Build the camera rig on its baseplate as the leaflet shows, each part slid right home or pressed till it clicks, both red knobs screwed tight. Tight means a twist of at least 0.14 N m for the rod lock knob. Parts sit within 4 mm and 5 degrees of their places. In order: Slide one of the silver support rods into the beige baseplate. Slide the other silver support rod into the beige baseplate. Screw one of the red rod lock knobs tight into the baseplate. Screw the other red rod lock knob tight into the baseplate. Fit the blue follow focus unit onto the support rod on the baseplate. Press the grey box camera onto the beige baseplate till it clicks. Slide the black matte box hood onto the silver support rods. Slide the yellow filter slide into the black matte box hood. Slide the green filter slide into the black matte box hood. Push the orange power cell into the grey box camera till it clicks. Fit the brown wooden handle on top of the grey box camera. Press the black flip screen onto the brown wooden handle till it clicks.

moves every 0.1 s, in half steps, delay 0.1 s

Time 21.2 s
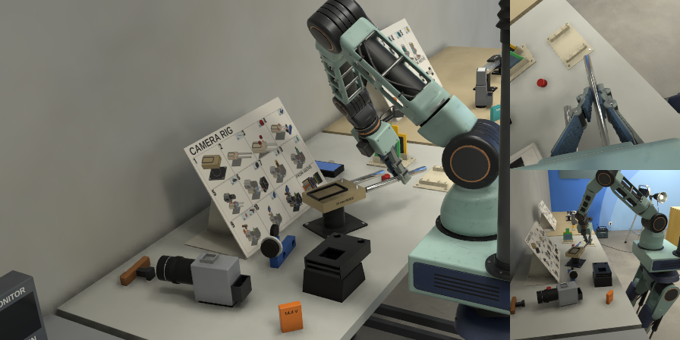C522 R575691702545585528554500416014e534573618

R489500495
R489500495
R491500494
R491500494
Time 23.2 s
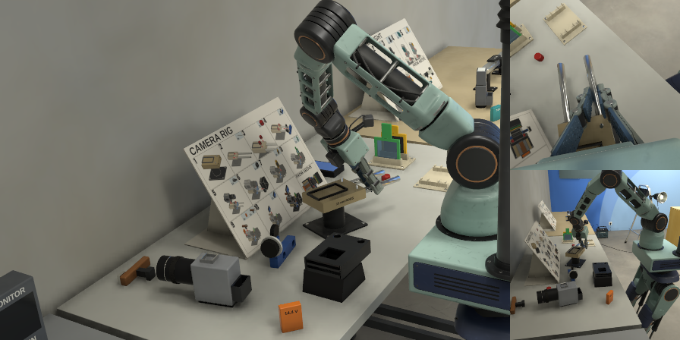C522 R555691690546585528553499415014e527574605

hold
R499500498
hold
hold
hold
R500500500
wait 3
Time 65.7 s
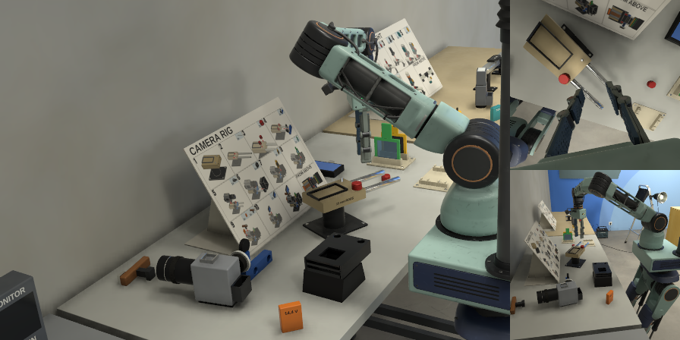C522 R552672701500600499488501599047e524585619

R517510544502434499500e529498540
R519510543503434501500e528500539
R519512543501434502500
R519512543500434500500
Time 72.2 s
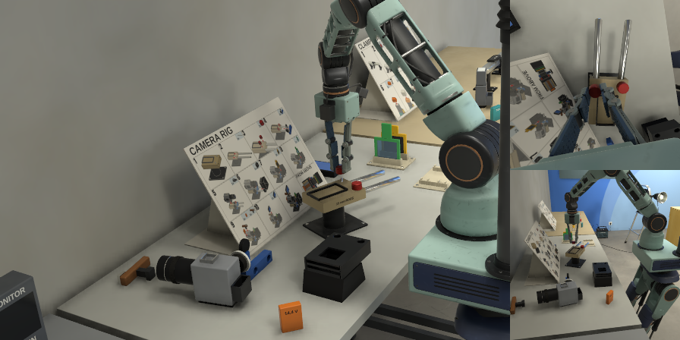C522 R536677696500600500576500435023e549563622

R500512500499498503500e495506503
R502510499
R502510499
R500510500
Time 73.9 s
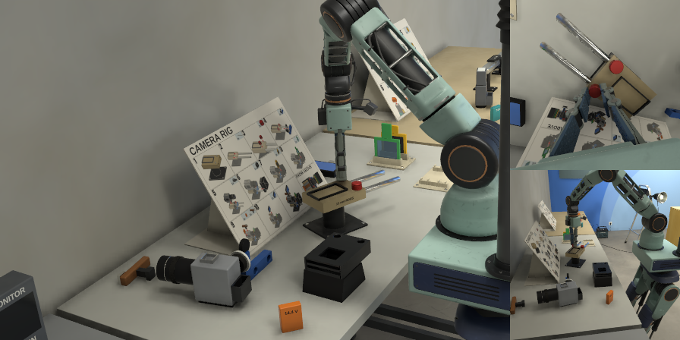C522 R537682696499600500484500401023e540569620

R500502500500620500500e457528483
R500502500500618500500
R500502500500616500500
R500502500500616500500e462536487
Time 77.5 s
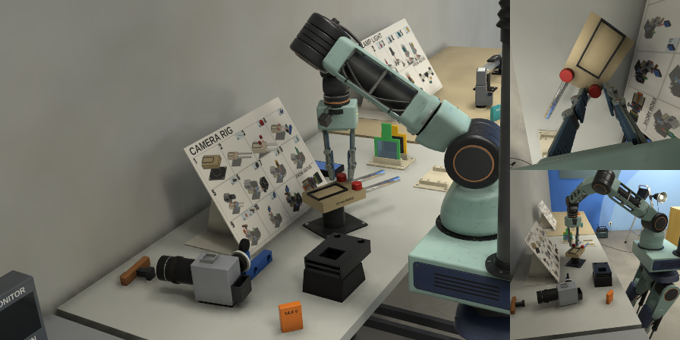C522 R536683696500600501400500508035e526580615

R500500500500382500500e532470512
R500500500500384500500
R500500500500384500500
R500498500500384500500e535476513
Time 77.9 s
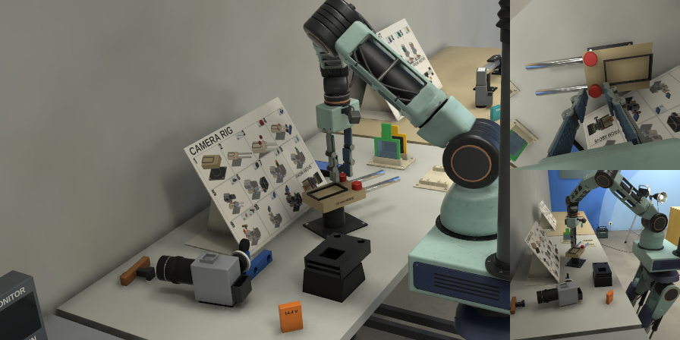C522 R536683696500600501431500428035e533573617

R500498500499384498500
R499500498499382498500
R500500500500384500500e533482514
R500500500500382500500
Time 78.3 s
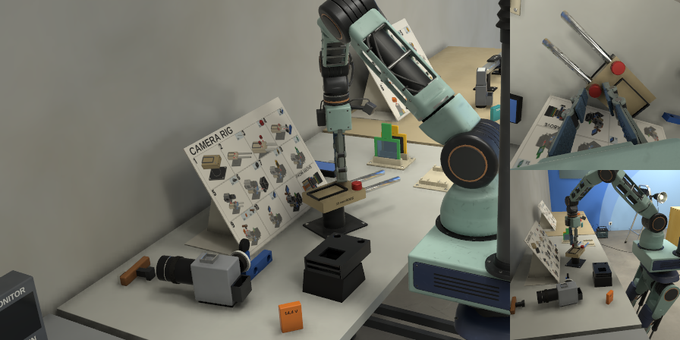C522 R536682696500600500512500401035e541568621

R500500500500390500465
R500500500500432500500
R500500500500478500500
hold
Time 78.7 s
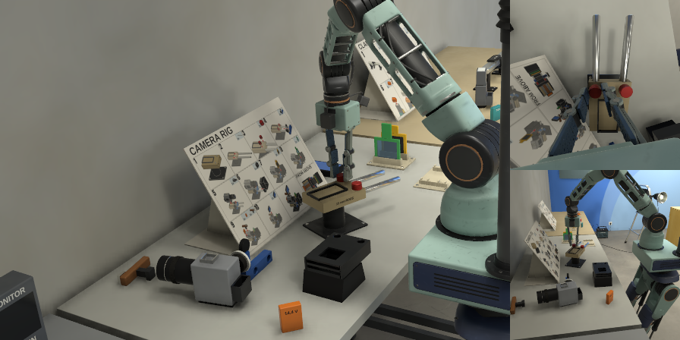C522 R537682696500600500576500435024e548565623

hold
hold
hold
hold
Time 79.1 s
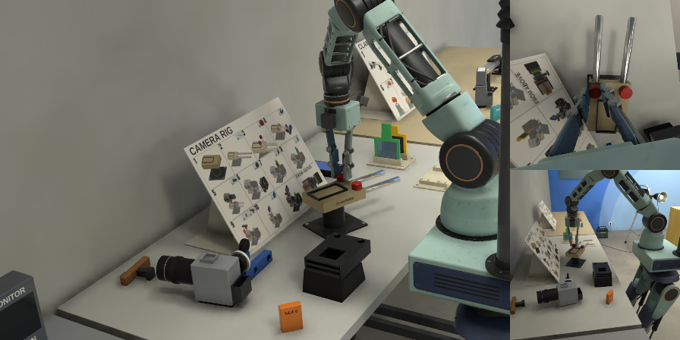C522 R537682696500600500577500436023e548565623

R499500498500550500500e480508492
R499500498500598500500
R499500498500616500500
R498500501500618500500e461522485
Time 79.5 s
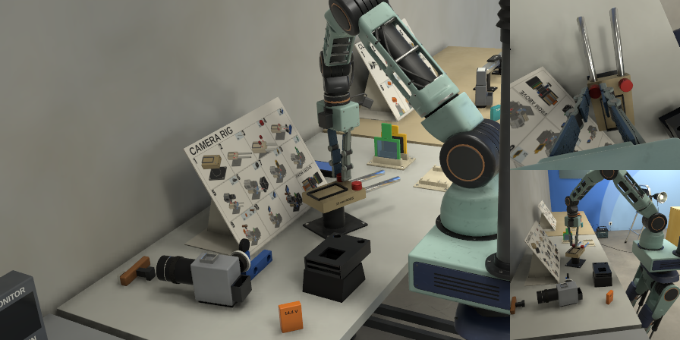C522 R537682696500600500549500413023e544566622

R498500501500618500500
R498500501500620500500
R498500501500620500500e461526485
R498500501500618500500
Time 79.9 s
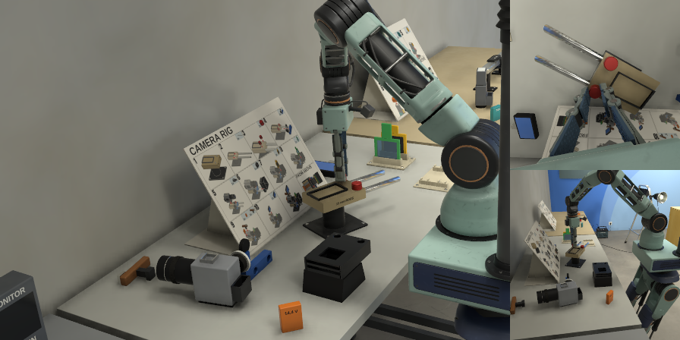C522 R537682696500600500463500407023e537571619

R498500501500620500500e462530487
R499500503500618500500
R499500503500618500500e466534489
R499500503502618499500
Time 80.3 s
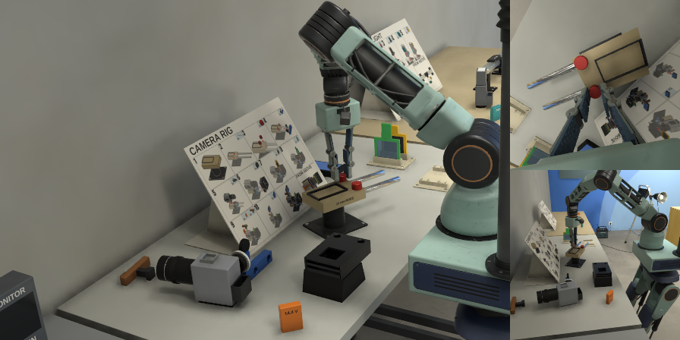C522 R536683696500600499405500470023e529577616

R499500503502616499500
R501500502500618500500e471534493
R501500502500618500500
R501500502502616499500e474536493
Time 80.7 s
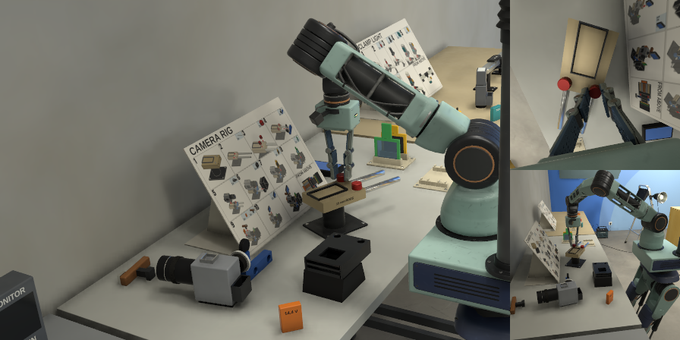C522 R536683696500600499417500556023e522585615

R501500502502618499500
R501500502500620500500e478536496
R503500501500618500500
R503500501502616499500e481536496
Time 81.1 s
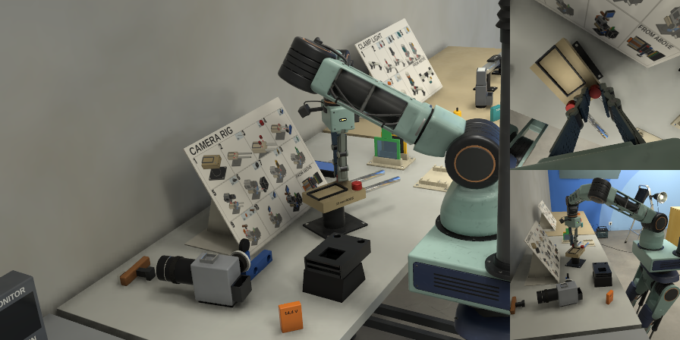C522 R536683696499600499492501600023e517592614

R503500501500618500500
R503500501500618500500e484534498
R503500501499616498500
R502500499499610498511
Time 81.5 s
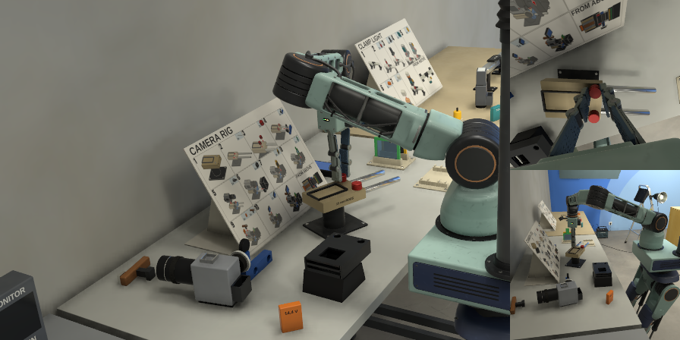C522 R536683696499600500572500570023e513599613

R502500499500570500500e492520498
R502500499500524500500
hold
R498502501500492500500
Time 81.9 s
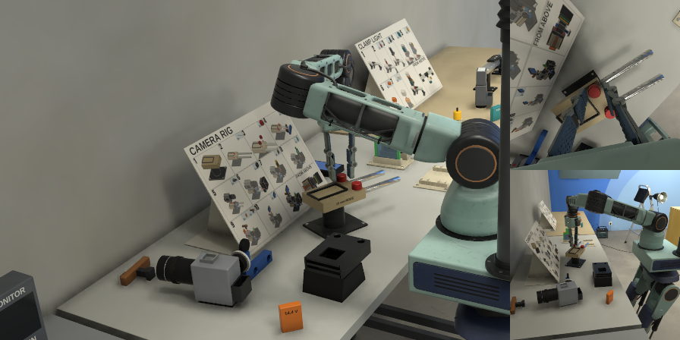C522 R536683696500600500597500523034e512603613

R500500500500450500500
R500500500500406500500e509476499
R500500500500386500500
R500500500500382500500e513470501
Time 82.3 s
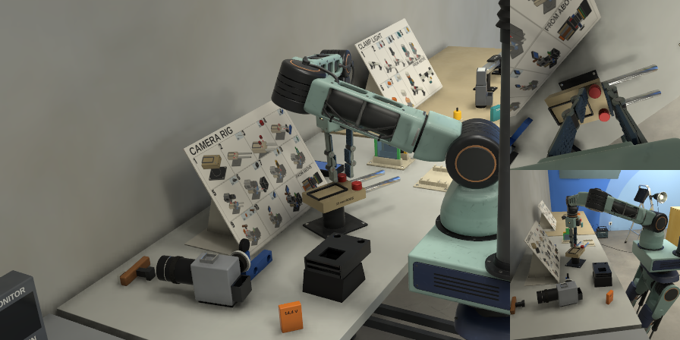C522 R536683696500600500583500556034e513601613

R500498500500382500500
R500500500502382499500e516470502
R500500500502382499500
R500500500500382500500e518468502
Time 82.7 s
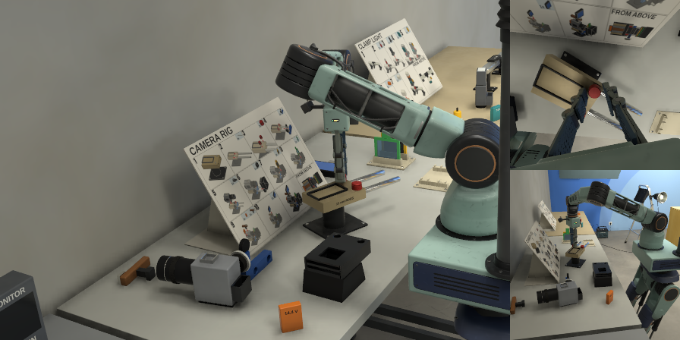C522 R536683696500600500508500600034e516594613

R500500500500384500500
R500500500499382498500e522468504
R500498500499382498500
R500500500500384500500e526468507
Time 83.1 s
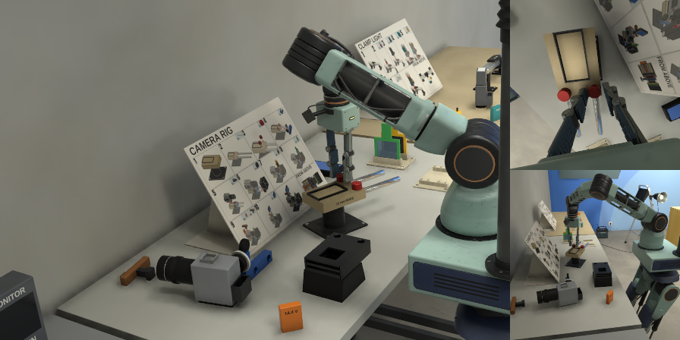C522 R536683696500600500427500568034e521586614

R500500500500382500500
R499500498500382500500e529468507
R500498500500382500500
R500500500500384500500e531470510
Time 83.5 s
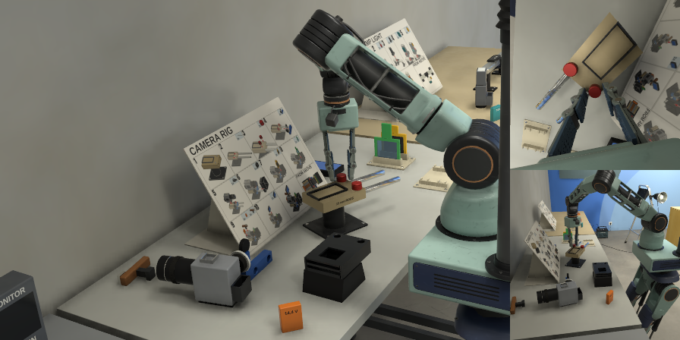C522 R536683696500600500401500486034e527579616

R500500500500382500500
R500500500500380500500e534472511
R500498500500382500500
R500500500500382500500
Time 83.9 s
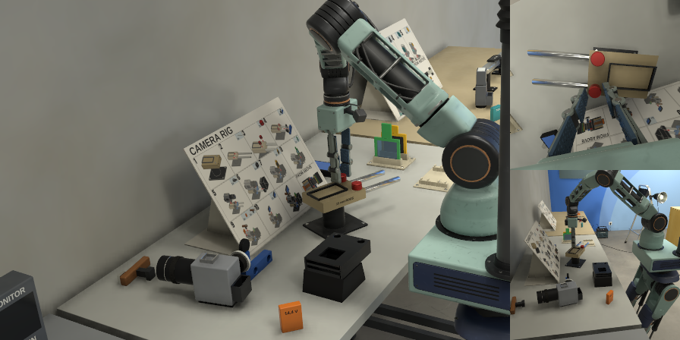C522 R536683696500600500448500415034e534573618

R500500500500382500500e532478512
R500500500500382500500
R499500498500384500500
R500498500502390499466e533484509
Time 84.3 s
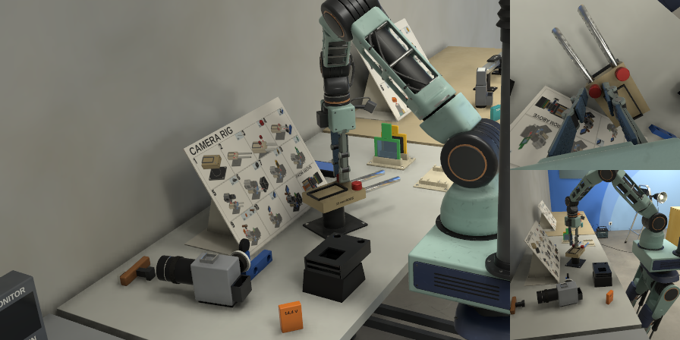C522 R536683696500600500534500406034e542568621

R500498500500434500500
R500500500500476500500
hold
hold
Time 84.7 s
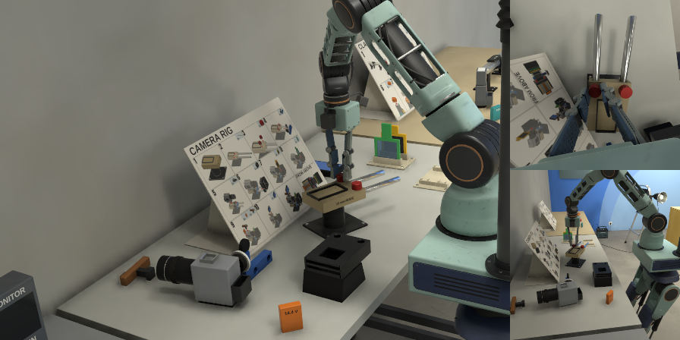C522 R536683696500600500577500436024e547565623

hold
hold
hold
R501500502500550500500
